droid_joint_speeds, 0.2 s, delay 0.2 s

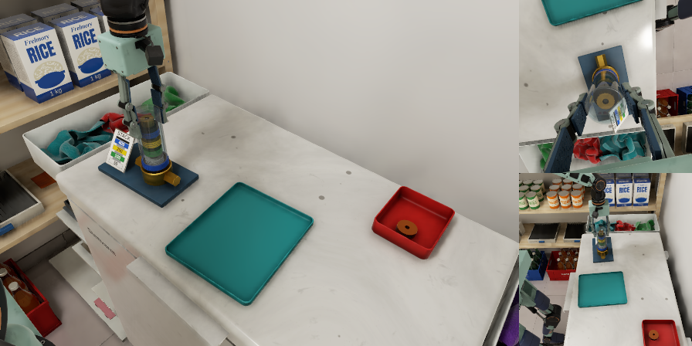R joints -47 34 -14 92 9 55 114, 453 319 168, 0 0 -100, -99 -12 0, 57. Torso joints 413. Base. Camera 97 -269 605, 58 48 -66, 65 -76 3

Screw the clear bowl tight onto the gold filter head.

[0.03, 0.02, 0.04, -0.02, -0.02, 0.01, -0.13, 0.52, 0.000, 0.000, 0.000, 0.00]
